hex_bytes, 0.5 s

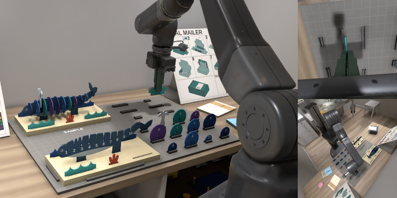R 68 397 1189, 0 100 0, 57 0 -82, 2. Base. Camera 487, 3 35 94, 100 -9 0

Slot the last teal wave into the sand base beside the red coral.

468C1A60D800800800FF9800800800
